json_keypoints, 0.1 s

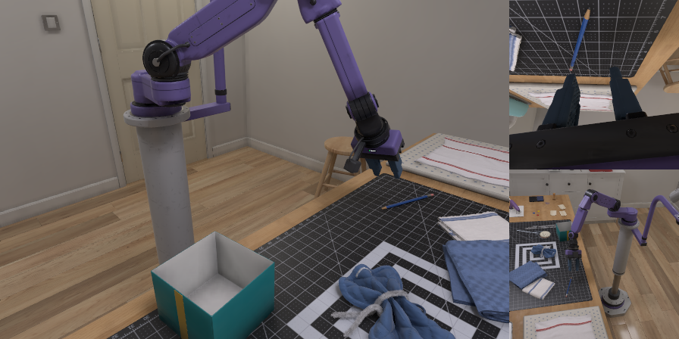R 473 333 102, 7 59 -80, -98 -10 -16, 38. Camera 789 -384 434, -67 61 -41, 68 73 -1
{"arm": {"points": [465.2, 261.5, 198.3, 501.6, 335.7, 106.6, 444.6, 329.7, 97.5]}}

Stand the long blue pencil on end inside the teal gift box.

{"arm": {"points": [468.1, 262.1, 181.6, 511.0, 333.0, 90.1, 453.4, 335.8, 83.7]}}
